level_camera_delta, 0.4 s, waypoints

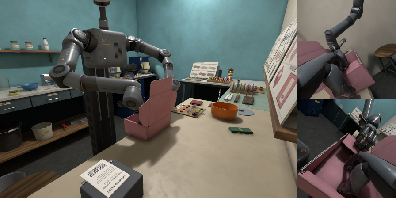R -10 364 660, 5 100 -3, 61 -1 79, 50, tips 17 13 123, 27 80 125, 6 80 124, -16 80 121. L 50 317 783, -26 89 -37, 50 45 74, 60, tips 17 -7 124, 27 -85 124, 6 -83 124, -16 -80 121. Base. Camera 1204, 0 30 96, 100 1 0

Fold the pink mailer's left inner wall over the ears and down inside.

R498512500500500501502t500500500i500504500m500500500r500500500 L498512493514500490492t500492500i500503500m500498500r500501500 B500500500
